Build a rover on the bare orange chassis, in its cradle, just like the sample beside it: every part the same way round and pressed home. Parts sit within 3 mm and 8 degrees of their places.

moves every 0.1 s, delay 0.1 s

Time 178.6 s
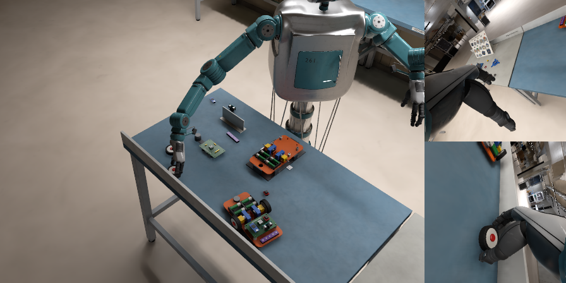C544 R459843559467594492522500402066t515507625i524588626m507588625e502770642 L695765562500600500496500600096t515512623i521394624m504394625e734762628

R500501501t500494499i500503499m500503500
Rt500500499i500497500m500495500
Rt500501499i500496500m500495500
Rm500495500
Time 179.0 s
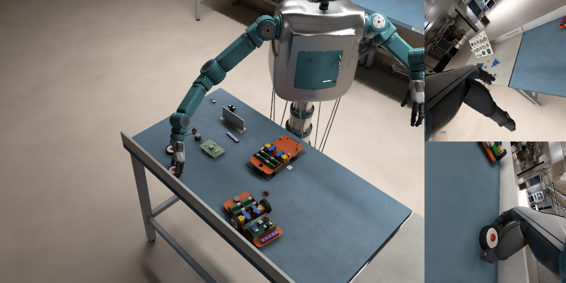C544 R459843559467594492522500402065t515507625i523587625m507587625e503771642 L695765562500600500496500600096t515512623i521394624m504394625e734762628

Rt500505500i500495500m500495500
Rt500505500i501495500m500495500
Rt500505500m500495500
Rt500499500i500495500m500501500
Ri500495500m500501500
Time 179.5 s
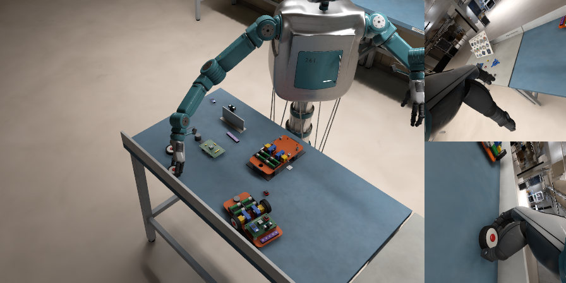C544 R459843559467594492522500402056t515511624i524582625m506581625e503771642 L695766562500600500496500600096t515512623i521394624m504394625e734762628

Rt500509500i500496500m500495499
Rt502528496i499489499m500487497
Rt503543489i498481497m499480495
Rt504544486i498478495m499478493
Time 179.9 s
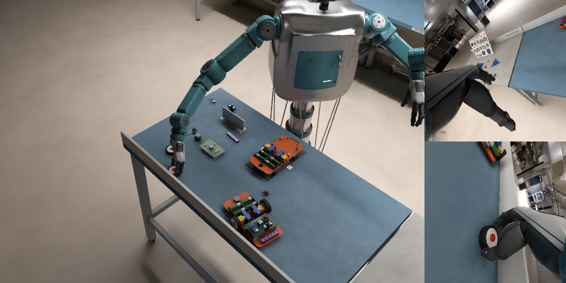C544 R459843559467594492522500402053t515513625i524581626m507580625e503771642 L695766562500600500496500600096t515512623i521394624m504394625e734762628

R500497500t504544486i498476495m499476493
R500490500501501500500
R507482502501502498500
R519478507502504496500t503544485m500477493
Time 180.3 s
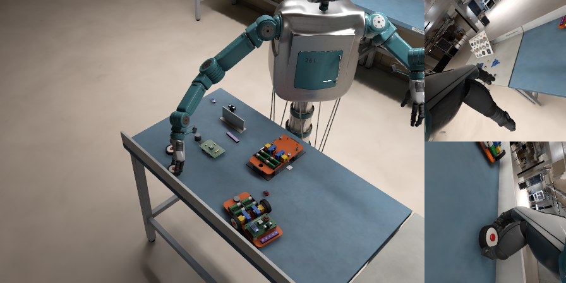C544 R459840560467594493521500402052t516514625i524580625m506580625e501770643 L695766562500600500496500600096t515512623i521394624m504394625e734762628

R533481512504507494500
R544486515505509491500
R549491517505511488500
R548495517506513487500
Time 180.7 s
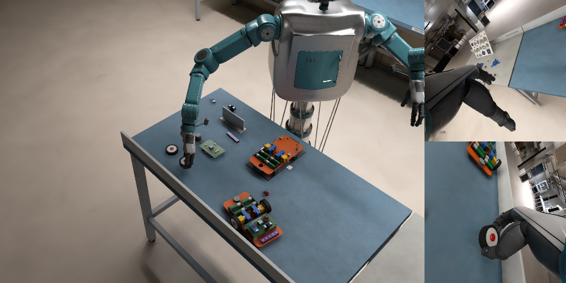C544 R475833565476597502511505401051t516514625i524581625m506580625e495764654 L695765562500600500496500600096t515512623i521394624m504394625e734762628

R544497516506514486500
R540499514505514486500
R537500514505513486500
R535499513504513486500
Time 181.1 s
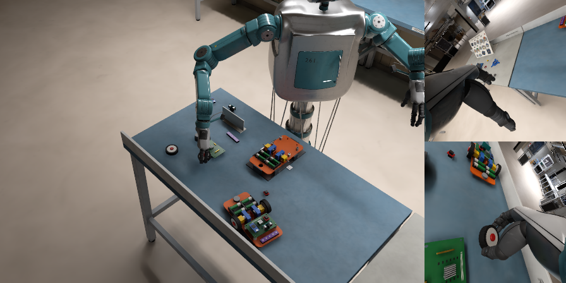C544 R494832572497599512492512401051t516514625i524580625m506580625e494764660 L695766562500600500496500600096t515512623i521394624m504394625e734762628

R532499512503513485500
R530500512503513485500
R529500512502513485500
R527500512501513486500
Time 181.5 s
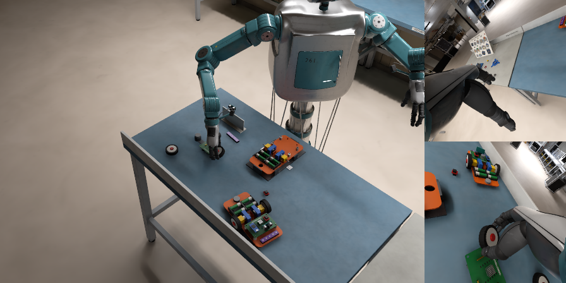C544 R509832578521597515477520405051t516514625i524580625m506580625e496767664 L695765562500600500496500600096t515512623i521394624m504394625e734762628

R526500511501513486500
R525500511500513485500
R524501511499513485500
R523501511499513486500
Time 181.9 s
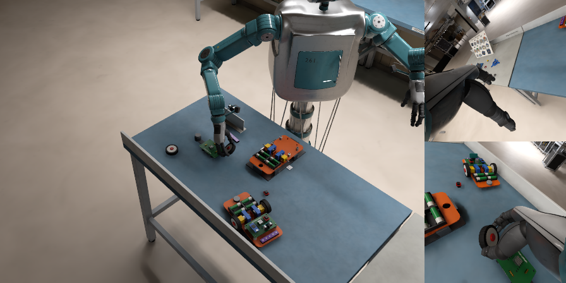C544 R521832583543590509463527411051t516514625i524580625m506580625e500771671 L695766562500600500496500600096t515512623i521394624m504394625e734762628

R523501510498513486500
R523501510497513486500
R522501511497513486500
R521501511497513486500
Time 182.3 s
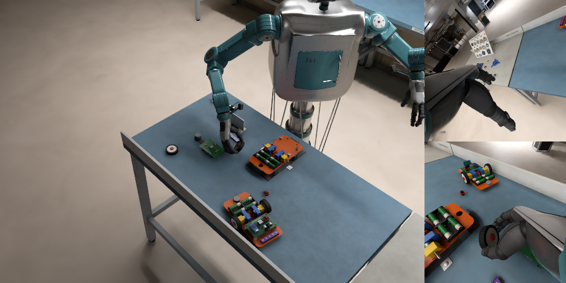C544 R531831586561579496453532418051t516514625i524580625m506580625e506777680 L695766562500600500496500600096t515512623i521394624m504394625e734762628

R521501511496513486500
R521501510494513487500
R521502510494513487500
R521502510494513487500
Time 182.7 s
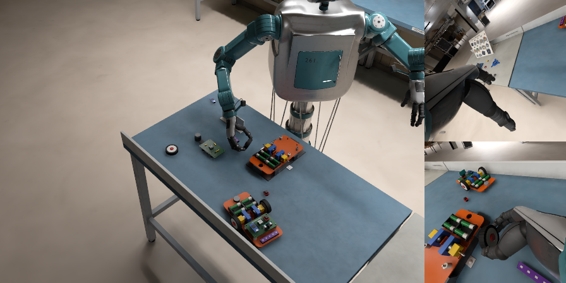C544 R541831590573564477444537426051t516514625i524580625m506580625e517783691 L695766562500600500496500600096t515512623i521394624m504394625e734762628

R520502510493513488500
R520503510492513488500
R520504510492513488500
R519506510492513489500
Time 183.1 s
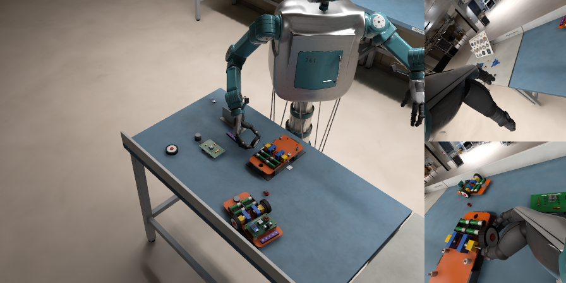C544 R550832594577547456438541433051t516514625i524580625m506580625e532786702 L695765562500600500496500600096t515512623i521394624m504394625e734762628

R516508508492511490500
R511510505494508493500
R505509503497505496500
R502505501
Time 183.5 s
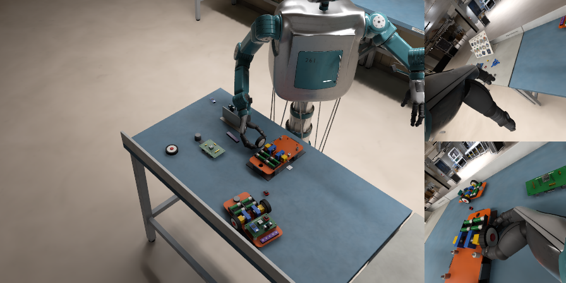C544 R556835596574532441433542439051t516514624i524580625m506580625e542786707 L695765562500600500496500600096t515512623i521394624m504394625e734762628

hold
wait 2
R500500499
R501501499499499500500
R503501498
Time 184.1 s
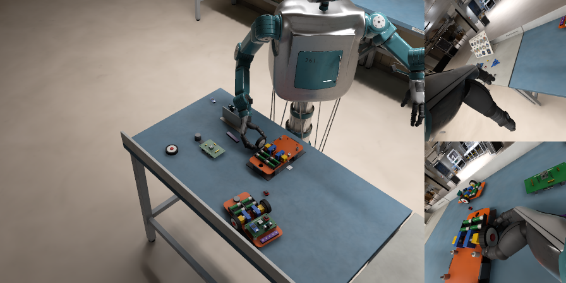C544 R556835596574531441433543439051t516514624i524580625m506580625e542786708 L695765562500600500496500600096t515512623i521394624m504394625e734762628

R504501496e499501497
R505500495e498502496
R504500496e497502497
R503500497e498501498
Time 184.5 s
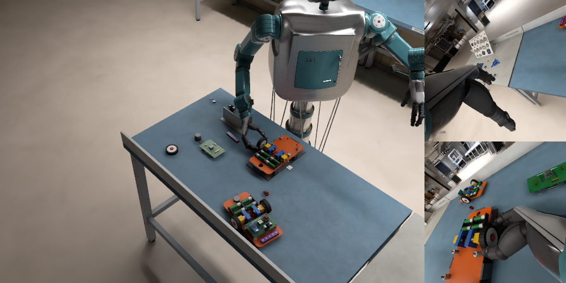C544 R557835595574531441433542438051t516514624i524580625m506580625e542787706 L695765562500600500496500600096t515512623i521394624m504394625e734762628

Re499500498
hold
hold
R502500497
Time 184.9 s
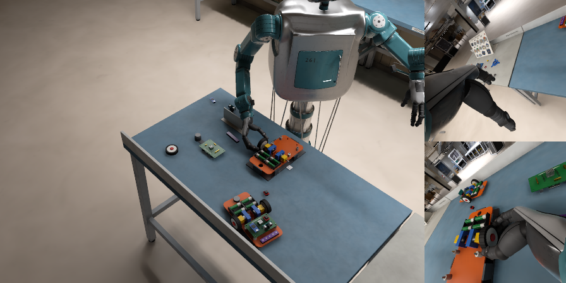C544 R558835594575531441434542438051t516514624i524580625m506580625e542787706 L695765562500600500496500600096t515512623i521394624m504394625e734762628

R505500495e501503497
R506500494e500504496
R506500493e501504495
R508500491e506506494
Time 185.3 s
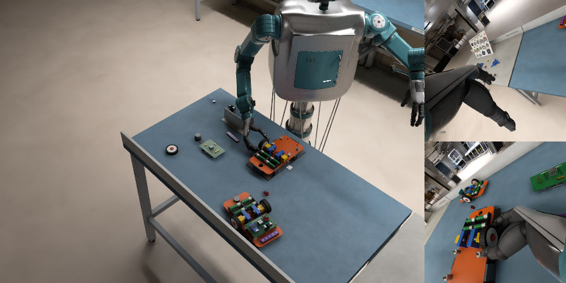C544 R559835593574531441433542438051t515513624i524580625m506579625e542788705 L695765562500600500496500600096t515512623i521394624m504394625e734762628

R511500489e510507493
Re509506493
hold
hold
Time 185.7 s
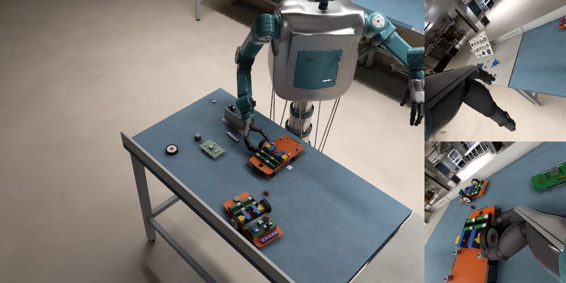C544 R559835592574532441433542439051t514512624i523579625m506578624e543789704 L695765563500600500496500600096t515512623i521394624m504394625e734762628

hold
R505500496e495500498
R500500501e488496502
R498500503e489495503
R497500504e491495502
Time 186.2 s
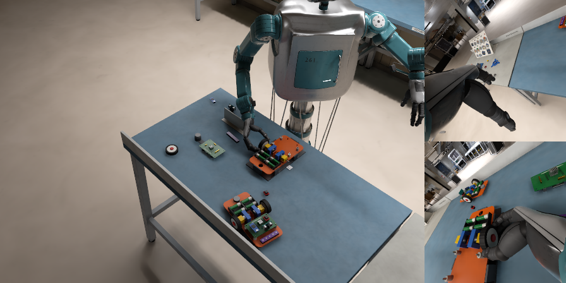C544 R559835592574531441433542438051t514513624i523579625m506579624e541788704 L695765562500600500496500600096t515512623i521394624m504394625e734762628

R497500504e492496502
Re495498501
hold
hold
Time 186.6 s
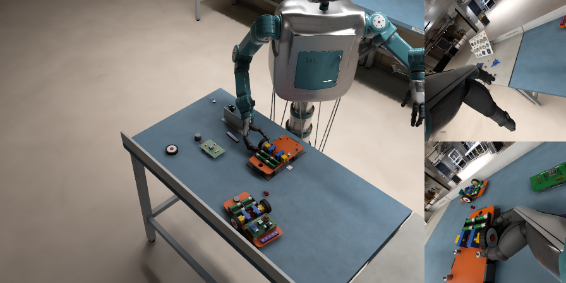C544 R559835593574531441434542438052t515513624i524579625m506579625e540787705 L695766562500600500496500600096t515512623i521394624m504394625e734762628

R500500501
R501500500t503535491i498483497m499483495
Rt501512499i499494500m500494499
R500500500t500499500i500501500m500501500
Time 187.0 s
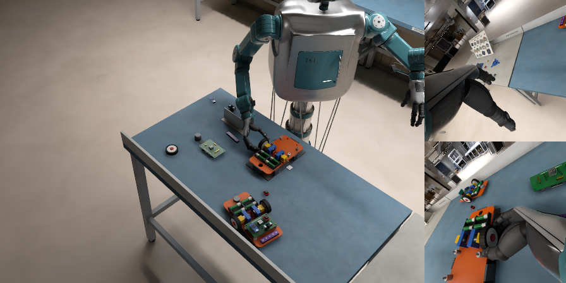C544 R559835593574531441433542438052t515513624i524580625m506579625e540787705 L695765562500600500496500600096t515512623i521394624m504394625e734762628

Rt500499500i500501500
Rt500499500i500502500m500502500
Rt500499500i500502500m500502500
Rt500495499i500505500m500505500
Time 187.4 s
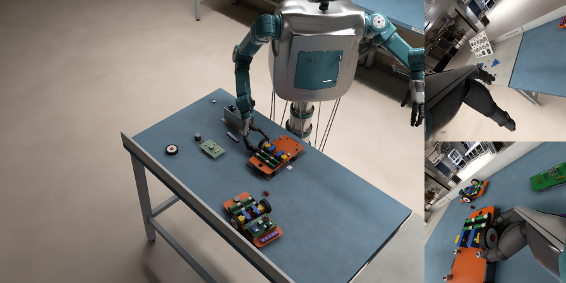C544 R559836593574531441433542438057t515510624i524582625m506581625e540787705 L695766562500600500496500600096t515512623i521394624m504394625e734762628

Rt500490499i500510500m500511500
Rt500491500i500510500
Rt500495500i500506500m500506500
Rt500499501i500501500
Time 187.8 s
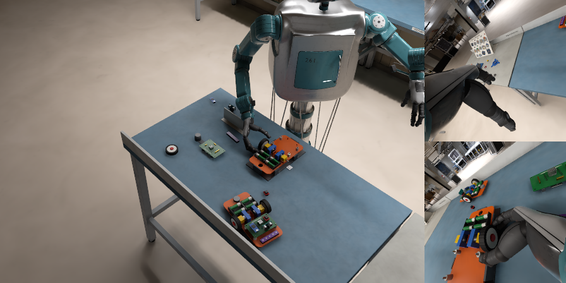C544 R559836593574531441434542438076t515501624i524592625m506592625e540787705 L695766562500600500496500600096t515512623i521394624m504394625e734762628

hold
Rt500501500
R497500503
R495500506
R493500508
R492499508
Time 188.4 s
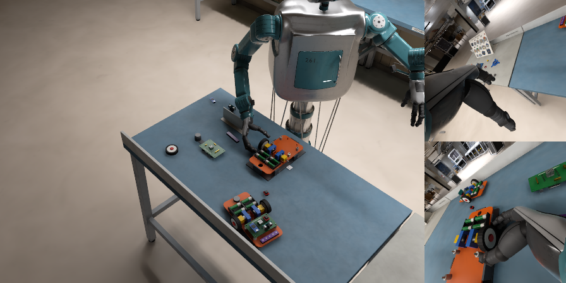C544 R558836594574531441433542438075t515502624i524592625m506592625e538786706 L695766562500600500496500600096t515512623i521394624m504394625e734762628

R492496508
R494492506500499500500t500504500i500497500m500497500
R495493504502493502500t500510500i500492500m500492500
R495496501503487504500t500513500i500488500m500488500
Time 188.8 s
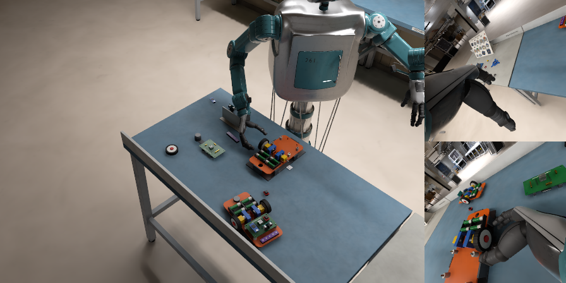C544 R554834598575531441434542438074t515502624i524591625m506592625e533782708 L695765562500600500496500600096t515512623i521394624m504394625e734762628

R496500499502490503500t500513500i500488500m500488500
Rt500512500i500488500m500488500
R501500500500499500500t500510500i500489500m500489500
Rt501503500i500498500m500498500
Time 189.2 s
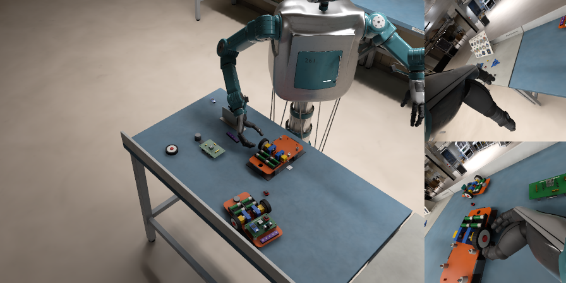C544 R553833598580536452440542431046t515517624i524577626m506578625e521778704 L695765562500600500496500600096t515512623i521394624m504394625e734762628

Rt502516497i499491499m500492498
R499500500t500501500i500498500m500498500
R499499500500496502500t500506499i500495499m500495499
R498499499502489504500t501516495i499490497m500490497
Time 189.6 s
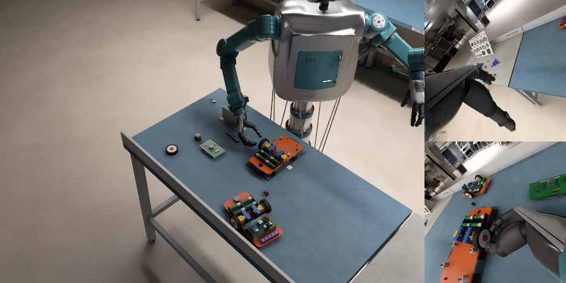C544 R553833598581536453441542431025t516529623i523569625m506569624e521778704 L695765562500600500496500600096t515512623i521394624m504394625e734762628

R496499499503483506500t499497501i500501500m500501501
R496499499502481506500e443463454
R497499499502483506500t499488503m500506502e447457445
R499499498501485506500
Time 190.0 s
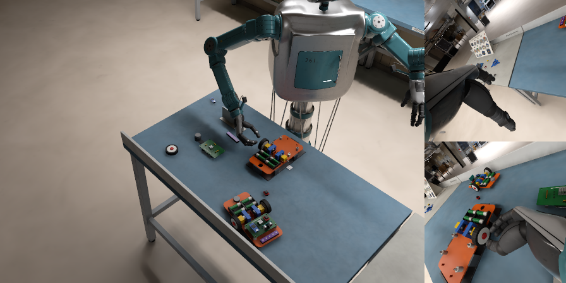C544 R552833599586543471454540421023t515529623i523567625m506568625e503768691 L695765562500600500496500600096t515512623i521394624m504394625e734762628

R499499499501485505500
R496499499501486505500
R493498499501486506500
R496499501501486506500
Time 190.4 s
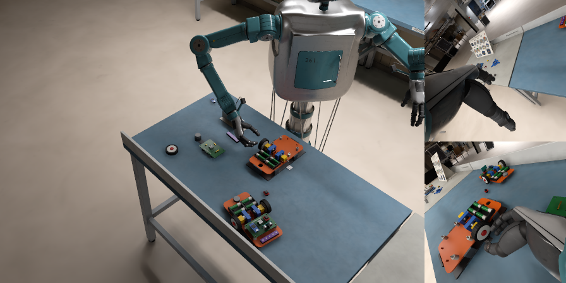C544 R552833599586550491469538413030t515524624i523569625m506570625e488749665 L695766562500600500496500600096t515512623i521394624m504394625e734762628

R497499502500486506500
R498499501500487505500
R498499500500487505500
R499499500500485505500
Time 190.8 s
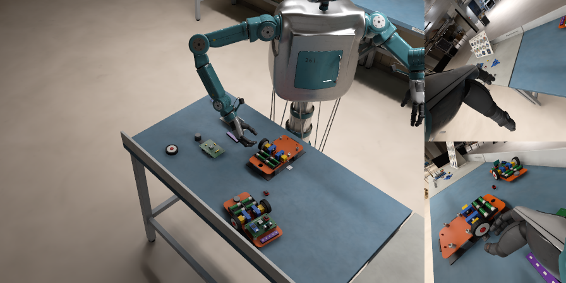C544 R550833599582557508484536408031t515524624i523569625m506570625e487743655 L695765562500600500496500600096t515512623i521394624m504394625e734762628

R499499501499484506500
R498500501498483507500
R498500501498482506500
R497500500498481506500e501499494
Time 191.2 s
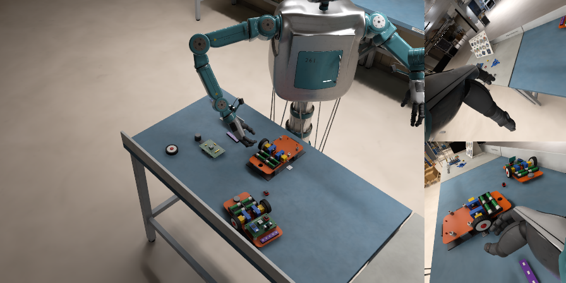C544 R549833600573564524502533406031t515524624i523569625m506570625e487740650 L695765562500600500496500600096t515512623i521394624m504394625e734762628

R497499500497481507500
R497499501496481507500
R498499501496482506500
R498500502496482505500
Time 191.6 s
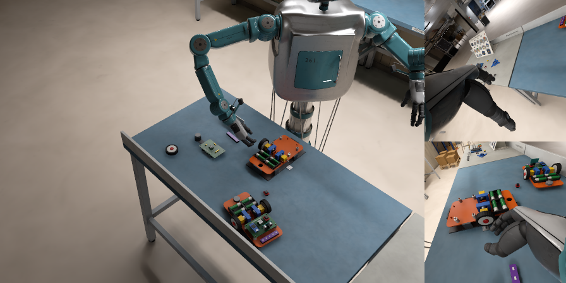C544 R547832601557572539525530408031t515524624i523569625m506570625e488740647 L695765562500600500496500600096t515512623i521394624m504394625e734762628

R498499501495482505500
R498499501495481505500
R498499502495482504500
R498499502494482503500
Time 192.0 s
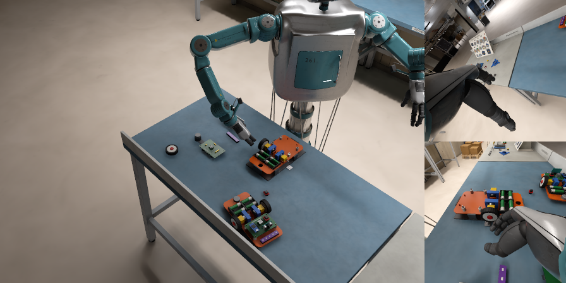C544 R545833602540579548547527416031t515524624i523569625m506570625e489740644 L695765562500600500496500600096t515512623i521394624m504394625e734762628

R497499502494482503500
R497499502494482503500
R497499502494482503500
R497499502494482503500
